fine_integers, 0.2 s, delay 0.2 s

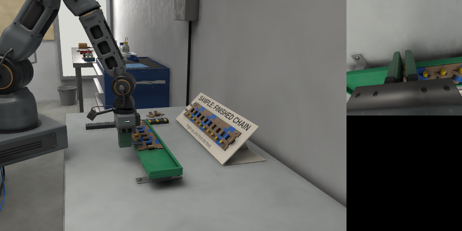R 300 -245 69, 0 0 -100, 49 87 0, 8. Base. Camera -303 -1019 459, 70 65 -29, 69 -73 2
30042,-24459,6944,-7927,-30366,-49,844,0,0,0

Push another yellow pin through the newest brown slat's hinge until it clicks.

31223,-25076,6946,-7928,-30368,-47,3,17,0,0
